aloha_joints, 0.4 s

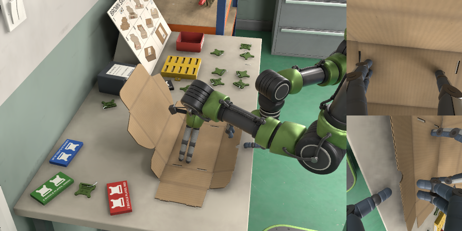R joints -45 -17 114 1 -98 46, 352 -30 22, 62 -1 -79, 79 -1 62, 46, tips 0 -32 130, 12 31 131, -12 31 130. L joints -21 4 92 34 -76 106, 494 8 17, 15 2 -99, 1 -100 -1, 126, tips 0 76 146, 12 -74 147, -12 -75 146. Torso joints 686. Base. Camera 278 985 868, 21 -77 -60, -97 -26 -1
[-0.365, 0.071, 1.614, 0.599, -1.322, 1.850, 1.00, 0.000, 0.076, 0.146, 0.012, -0.074, 0.147, -0.012, -0.075, 0.146, -0.790, -0.296, 1.984, 0.021, -1.715, 0.804, 0.36, 0.000, -0.032, 0.130, 0.012, 0.031, 0.131, -0.012, 0.031, 0.130, 0.686, 0.000, 0.000, 0.000]

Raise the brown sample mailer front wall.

[-0.364, 0.067, 1.648, 0.595, -1.354, 1.861, 0.93, 0.000, 0.069, 0.148, 0.012, -0.074, 0.147, -0.012, -0.058, 0.151, -0.788, -0.296, 1.988, 0.022, -1.719, 0.802, 0.36, 0.000, -0.032, 0.130, 0.012, 0.031, 0.131, -0.012, 0.030, 0.131, 0.685, 0.000, 0.000, 0.000]
